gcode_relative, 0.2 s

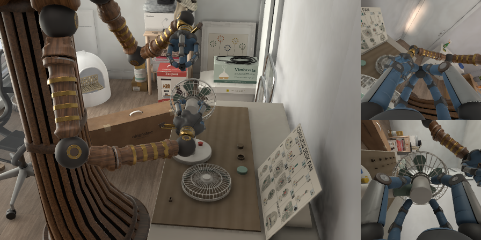R 523 -19 1059, 0 100 -1, 73 1 68, 79, tips 0 -49 179, 50 0 179, 0 49 178, -50 0 179. L 481 11 1265, 4 -92 -40, -7 -40 91, 23, tips 0 19 179, 20 -1 178, -1 -23 178, -23 -1 179. Base. Camera 623 -1470 1886, -9 85 -52, 99 10 0

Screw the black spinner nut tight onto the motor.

T1 G91 G1 X0.0 Y7.8 Z-0.1 A0.0 B0.0 C0.0 S79.5
T2 G91 G1 X12.4 Y38.8 Z-6.4 A-8.3 B10.0 C2.7 S8.0
